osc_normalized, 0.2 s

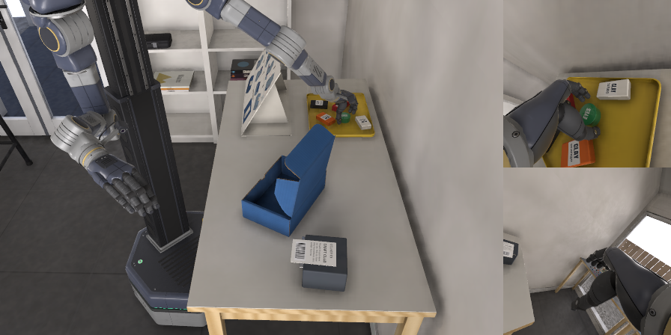R 501 -291 1110, 58 7 -81, 81 11 58, 88, tips 15 -5 125, 21 98 126, 4 98 125, -12 99 122, -28 99 105. L 322 640 824, 0 14 -99, 6 -99 -14, 64, tips 15 -7 124, 24 -85 125, 6 -86 125, -10 -40 66, -22 -39 60. Base. Camera 1172 -515 1768, -60 47 -65, 65 76 -5

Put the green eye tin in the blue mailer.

[-0.001, -0.002, 0.000, 0.000, 0.000, 0.000, -0.84, 0.000, 0.000, 0.000, 0.000, 0.000, 0.000, 0.000, 0.000, 0.000, 0.000, 0.000, 0.000, 0.000, 0.000, 0.000, 0.000, -0.005, 0.001, 0.004, 0.001, 0.003, -0.31, 0.000, 0.000, 0.000, 0.000, 0.000, 0.000, 0.000, 0.000, 0.000, 0.000, 0.000, 0.000, 0.000, 0.000, 0.000, 0.000, 0.000, 0.000]
